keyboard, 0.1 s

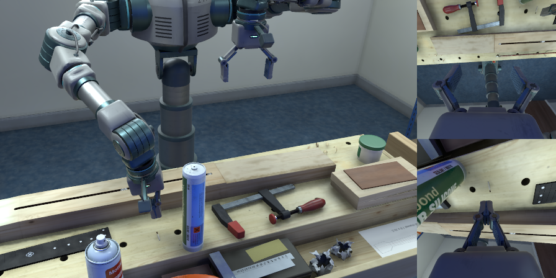R -102 651 755, 15 98 15, -97 17 -15, 0. L 102 390 932, 0 100 -2, -97 0 -25, 96. Base. Camera 722, 2 51 86, 100 -3 0

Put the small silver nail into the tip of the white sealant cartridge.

-
